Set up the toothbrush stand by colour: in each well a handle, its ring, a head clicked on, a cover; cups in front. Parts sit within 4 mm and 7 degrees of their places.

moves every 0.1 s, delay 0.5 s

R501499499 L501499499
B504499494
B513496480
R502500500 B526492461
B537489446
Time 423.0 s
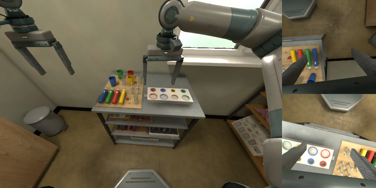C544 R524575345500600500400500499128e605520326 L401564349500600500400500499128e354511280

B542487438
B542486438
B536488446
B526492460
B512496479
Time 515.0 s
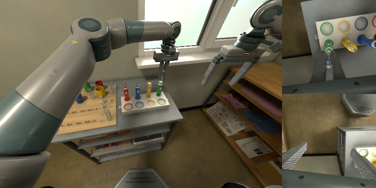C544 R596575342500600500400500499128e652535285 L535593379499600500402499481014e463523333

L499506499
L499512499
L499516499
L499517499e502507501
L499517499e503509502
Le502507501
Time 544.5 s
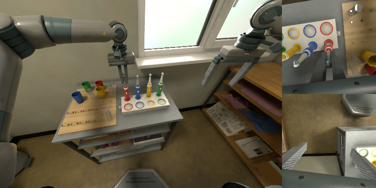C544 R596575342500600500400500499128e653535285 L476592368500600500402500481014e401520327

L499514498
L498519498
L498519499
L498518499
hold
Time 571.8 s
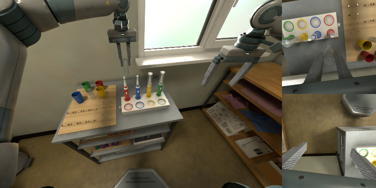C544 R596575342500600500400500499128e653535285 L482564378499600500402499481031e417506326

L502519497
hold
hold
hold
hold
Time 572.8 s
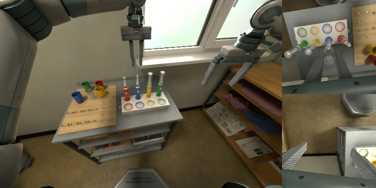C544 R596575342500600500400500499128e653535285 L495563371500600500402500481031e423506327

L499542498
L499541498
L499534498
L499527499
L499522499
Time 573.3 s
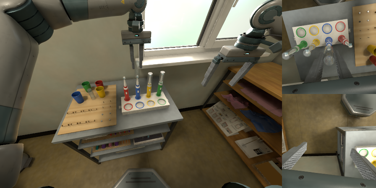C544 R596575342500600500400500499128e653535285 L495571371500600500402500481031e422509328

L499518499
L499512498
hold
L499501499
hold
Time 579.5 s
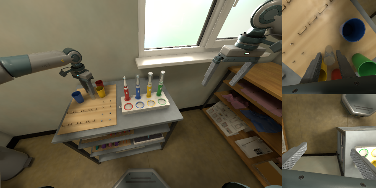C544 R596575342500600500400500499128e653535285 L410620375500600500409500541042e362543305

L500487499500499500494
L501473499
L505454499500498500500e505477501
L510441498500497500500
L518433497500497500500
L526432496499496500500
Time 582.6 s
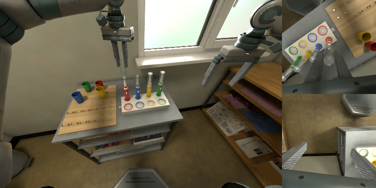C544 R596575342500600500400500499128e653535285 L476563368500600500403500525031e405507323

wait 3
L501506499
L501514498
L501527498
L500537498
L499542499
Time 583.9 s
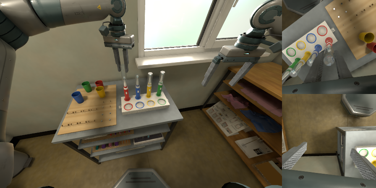C544 R596575342500600500400500499128e653535285 L476576368499600500403499525031e403513325

L499513499
hold
hold
hold
L499500499500500500511
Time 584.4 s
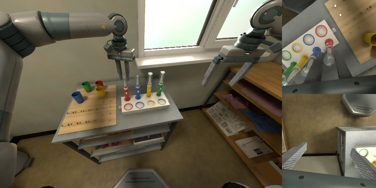C544 R596575342500600500400500499128e653535285 L476586367500600500403500525031e402519327

hold
hold
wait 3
L499492499
L499481499
L497464499501498500503
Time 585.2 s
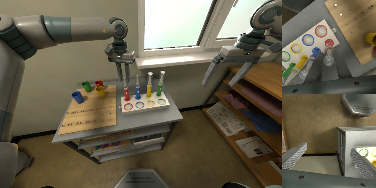C544 R596575342500600500400500499128e653535285 L476588368500600500403500525040e402520327

L495449501502496500500
L487442503503493500503e498471486
L475443508503491499500e492473484
L460458513503490500504
L447479518503490500500
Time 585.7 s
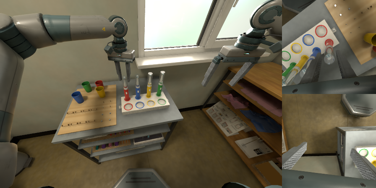C544 R596575342500600500400500499128e653535285 L476582368500600500403500524045e402518326

L439502520503490500500
L437519521503491500500
L438528520503492500504e464522489
L440533520503493500500e467522489
L441535519503494500500
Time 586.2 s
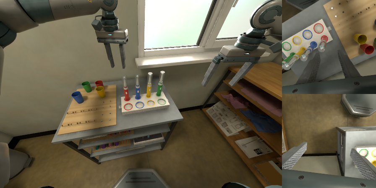C544 R596575342500600500400500499128e653535285 L465564372500600504401499513052e397509320

L441536519502494500500
L441536519502494500504
L441536520502493501500
L441536520503493501503
L442536519503493501500e482522492
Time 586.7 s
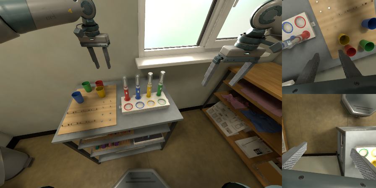C544 R596575342500600500400500499128e653535285 L441575381500600508400500501056e382517315

L442536519503493500500e483522492
L443537519503494500500e486521494
L445538518503494500504
L449538517503494500500
L460535513502495500500
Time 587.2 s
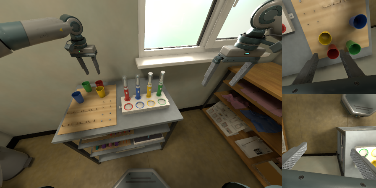C544 R596575342500600500400500499128e653535285 L417590389499599510400499492063e371527311

L475531507501496501500
L488522503501498501500
L496512500
hold
hold
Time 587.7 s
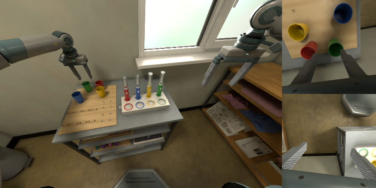C544 R596575342500600500400500499128e653535285 L394607397498599513402501483067e366537308

hold
hold
hold
L501499499
hold
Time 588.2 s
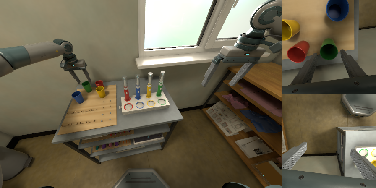C544 R596575342500600500400500499128e653535285 L392612398497599514402500481067e366540308

hold
L501506499
L500514499
L500519499
L500518499
L500513499
hold
L500502499
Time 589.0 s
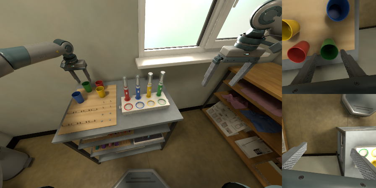C544 R596575342500600500400500499128e653535285 L392615398497599514402500481067e366540309

hold
L500499499500500500486
hold
hold
L500499499500500500496
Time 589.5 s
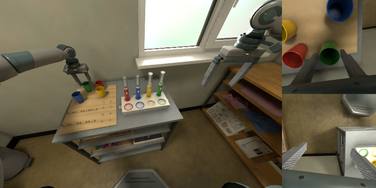C544 R596575342500600500400500499128e653535285 L392619398497599514402500481067e366543309

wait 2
L500497499
L500487499
L500473499
L502454498
L505440497e506471499
L511432496
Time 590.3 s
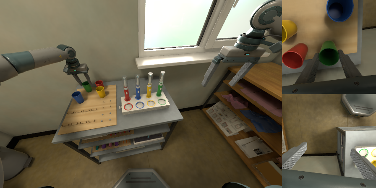C544 R596575342500600500400500499128e653535285 L392619398497599513402500481055e366543309

L518430494
L528434492
L538439490
L547447488
L554455486
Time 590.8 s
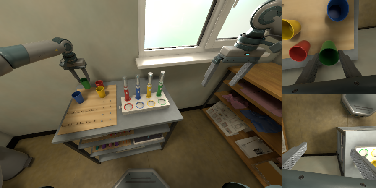C544 R596575342500600500400500499128e653535285 L393605398497599514402500481055e366534308

L560463484
L564470483e525477510
L566476482
L568478482
L568480482
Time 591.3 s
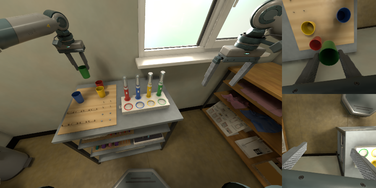C544 R596575342500600500400500499128e653535285 L407579394497599514402500481055e372522309

L568480482
L568481482e538481514
L568480482
L568480482
L568481481
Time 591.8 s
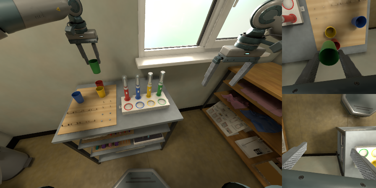C544 R596575342500600500400500499128e653535285 L433568388497599514402499481055e383513314

L568483481
L568485482e550484510
L568487482
L569490482
L569494481
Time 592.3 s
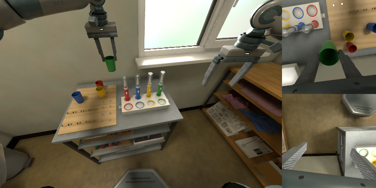C544 R596575342500600500400500499128e653535285 L462560381497599514402499481055e400505320

L569497481
L569502481e558496505
L569507482e559498504
L567515482
L563524483
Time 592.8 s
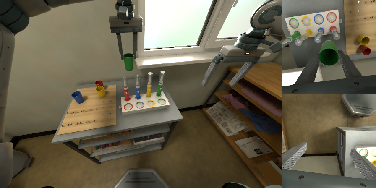C544 R596575342500600500400500499128e653535285 L490554374497599513402499481055e421499323

L556536485
L547547487
L536557489
L526564492
L517568494e515534513
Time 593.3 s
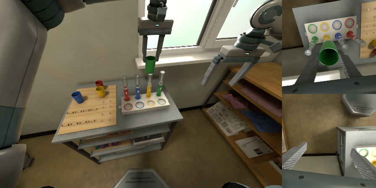C544 R596575342500600500400500499128e652535285 L519558367496599513402499481055e445499325

L510570496e510535513
L504570497e507534512
L501567498
L499556498
L499542498
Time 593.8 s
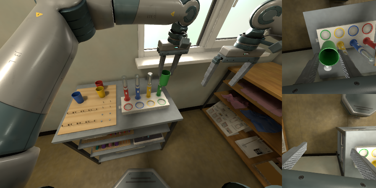C544 R596575342500600500400500499128e652535285 L536579362497599513402499481055e457510329

L499524498
hold
L499502499
hold
hold
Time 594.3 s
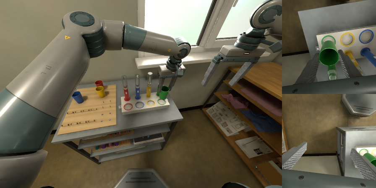C544 R596575342500600500400500499128e652535285 L538606361497599513402499481055e459522334

hold
hold
L498498499
hold
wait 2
L499503499
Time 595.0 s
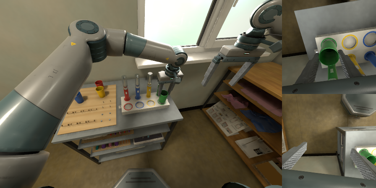C544 R596575342500600500400500499128e652535285 L538611362497599513402500481055e459524334

L499508499
L499511499
L499511499
L500507499
hold
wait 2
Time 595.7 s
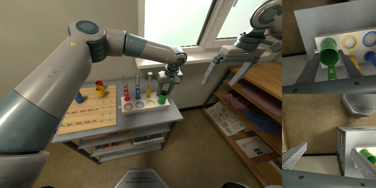C544 R596575342500600500400500499128e652535285 L538613362497599513402499481055e459525335

L499501499500500500512
hold
hold
hold
L499492498
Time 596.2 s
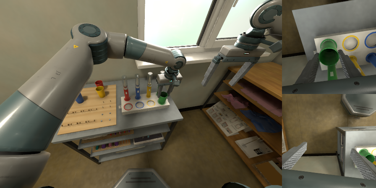C544 R596575342500600500400500499128e652535285 L538614362497599514402499481055e459526335

L498479498
L491464497
L478452495
L461451491
L446458487e446470494
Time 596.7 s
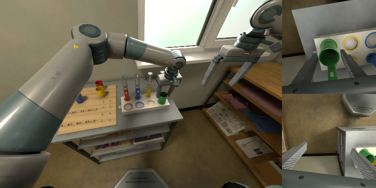C544 R596575342500600500400500499128e652535285 L538615362497599514402499481067e459526335

L435471485e437475493
L430482484e432482492
L427490483e430489490
L426496483e429494488
L425499484e429498485
